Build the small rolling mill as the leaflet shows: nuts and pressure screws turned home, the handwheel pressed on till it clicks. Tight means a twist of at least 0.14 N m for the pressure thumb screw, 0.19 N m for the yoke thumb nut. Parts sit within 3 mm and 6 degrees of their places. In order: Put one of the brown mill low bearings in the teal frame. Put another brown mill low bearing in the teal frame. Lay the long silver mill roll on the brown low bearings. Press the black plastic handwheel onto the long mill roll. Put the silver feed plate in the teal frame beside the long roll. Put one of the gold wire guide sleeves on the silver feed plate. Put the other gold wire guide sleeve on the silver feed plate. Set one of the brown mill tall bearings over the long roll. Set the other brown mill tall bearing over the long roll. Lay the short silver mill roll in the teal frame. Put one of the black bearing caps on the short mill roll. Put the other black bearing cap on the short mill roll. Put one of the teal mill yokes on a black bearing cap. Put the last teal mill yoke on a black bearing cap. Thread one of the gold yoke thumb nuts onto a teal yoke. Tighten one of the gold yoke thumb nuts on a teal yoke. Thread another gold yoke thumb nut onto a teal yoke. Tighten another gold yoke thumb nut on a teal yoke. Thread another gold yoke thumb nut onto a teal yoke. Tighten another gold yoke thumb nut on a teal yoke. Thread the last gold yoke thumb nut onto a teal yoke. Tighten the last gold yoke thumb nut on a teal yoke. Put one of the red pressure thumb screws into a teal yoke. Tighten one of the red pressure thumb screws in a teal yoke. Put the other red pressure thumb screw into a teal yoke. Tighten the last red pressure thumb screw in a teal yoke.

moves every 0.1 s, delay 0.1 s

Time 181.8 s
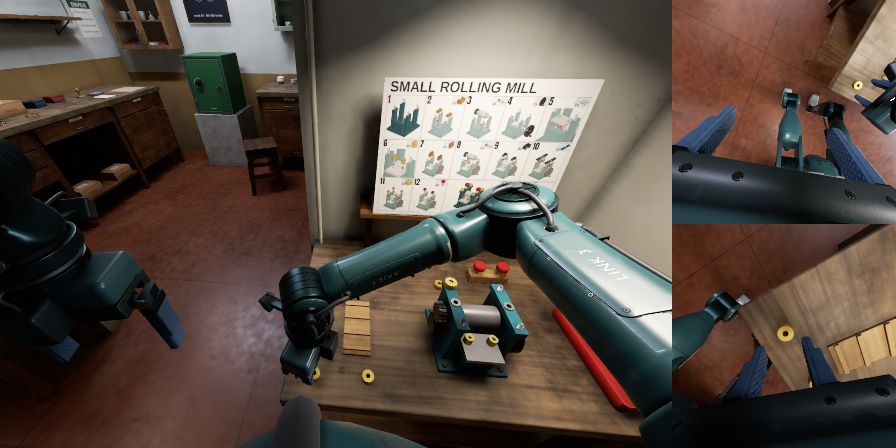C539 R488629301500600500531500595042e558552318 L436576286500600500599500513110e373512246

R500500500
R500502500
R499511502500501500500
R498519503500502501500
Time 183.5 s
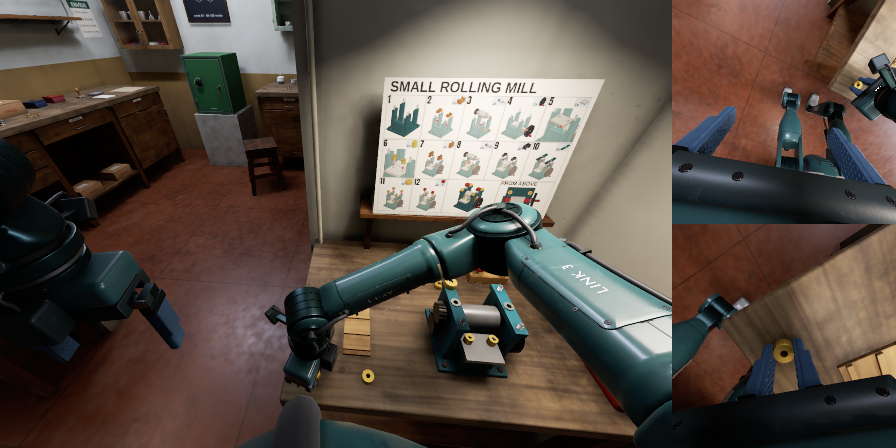C539 R487641302499600499534501594023e557560316 L436576286500600500599499513110e373512246

R504474500500492500500
R515461502500479500500
R527454504500466500500
R538458505500457500500 L500500500
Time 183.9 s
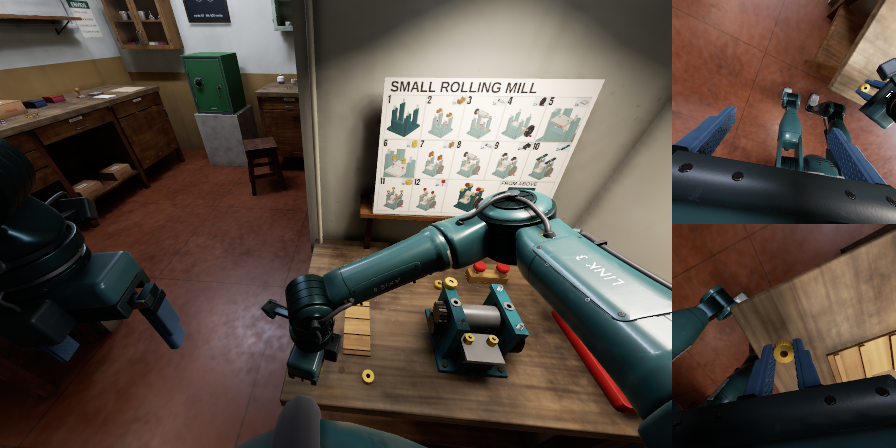C539 R490631302499600500520500598022e561553317 L436576286501600500599499513110e373512246

R544467505500453500500
R546474506499451499500e547473487
R545479506499451499500
R545482506500450499500
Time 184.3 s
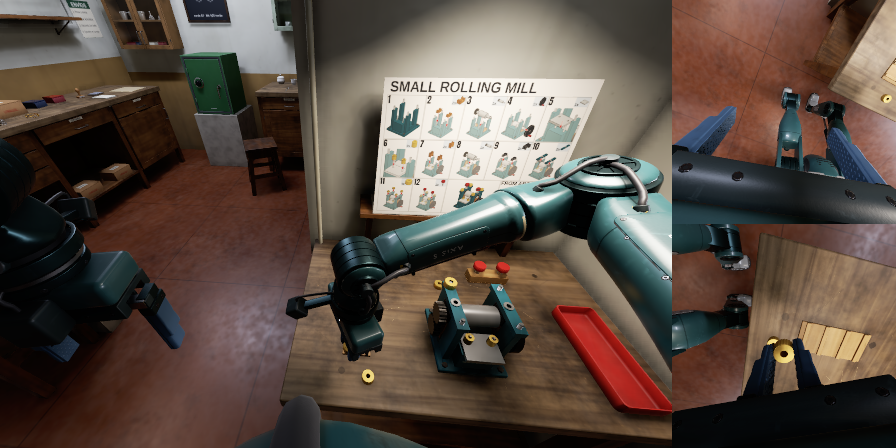C539 R507616305499600500456500590022e579540314 L436576286501600500599499513110e373512246

R545483506500451500500
R546483506500451500500
R548483506500451499500
R551483506500451499500e545493460
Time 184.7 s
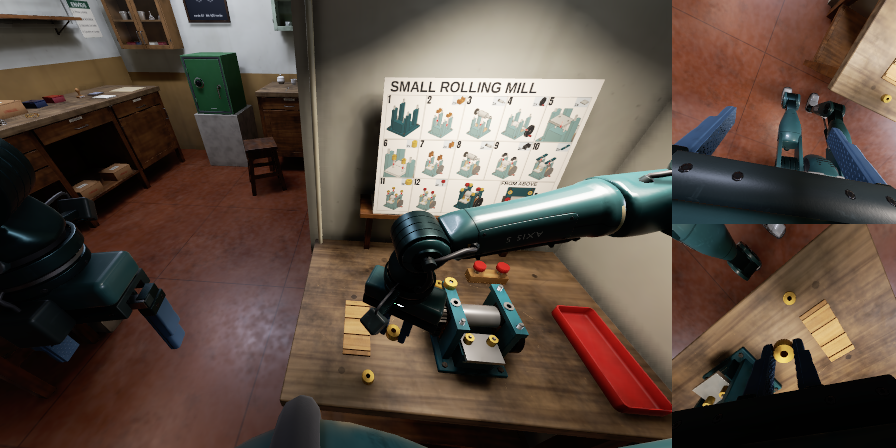C539 R526608307498600500408499539022e600535304 L436576286501600500599499513110e373512246

R553482507500452499500e544496455
R550486506500460500500e536501456
R543491505500470499500
R529500504500482499500
